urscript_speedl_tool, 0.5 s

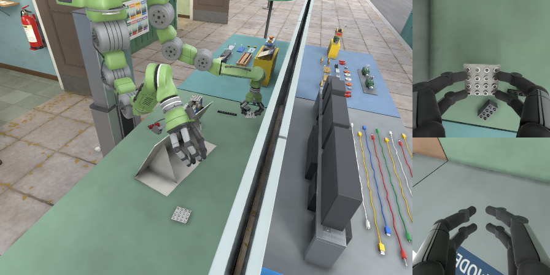R -9 487 536, 45 67 -59, 36 47 81, 16, tips 18 -16 147, 18 16 147, -18 16 146, -18 -16 146. L 307 818 1313, 0 100 0, -99 0 13, 46, tips 19 32 135, 18 -30 132, -18 -31 132, -18 33 133. Base. Camera 880, 3 61 79, 100 -5 0

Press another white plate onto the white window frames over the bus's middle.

speedl(in_tool([0.008, -0.008, 0.001, 0.00, 0.00, 0.01]), a=5) # right
rq_move(222) # right
set_thumb([0.000, 0.000, 0.000]) # right
set_index([0.000, 0.000, 0.000]) # right
set_middle([0.000, 0.000, 0.000]) # right
set_ring([0.000, 0.000, 0.000]) # right
speedl(in_tool([0.006, 0.006, -0.007, 0.00, 0.00, 0.00]), a=5) # left
rq_move(193) # left
set_thumb([0.000, 0.000, 0.000]) # left
set_index([0.000, 0.000, 0.000]) # left
set_middle([0.000, 0.000, 0.000]) # left
set_ring([0.000, 0.000, 0.000]) # left
set_base([-0.123, -0.197, 0.000])
